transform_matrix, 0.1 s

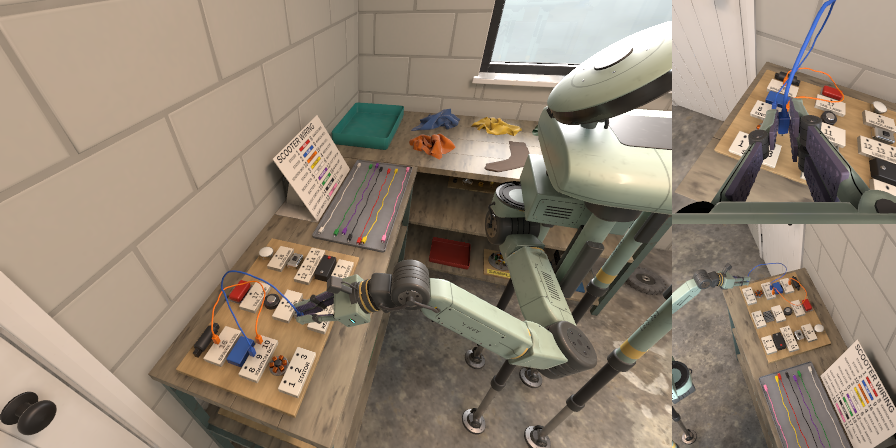R 664 458 219, 84 16 -51, 28 -95 16, 12. Base. Camera 439 808 812, 28 -71 -64, -94 -33 -5
matrix: 0.459 0.279 0.844 0.664 0.274 -0.948 0.165 0.458 0.845 0.155 -0.511 0.219; gripper: 0.012
base: 0.000 0.000 0.000

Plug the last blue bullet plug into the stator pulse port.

matrix: 0.412 0.141 0.900 0.651 0.163 -0.983 0.079 0.492 0.897 0.114 -0.428 0.186; gripper: 0.007
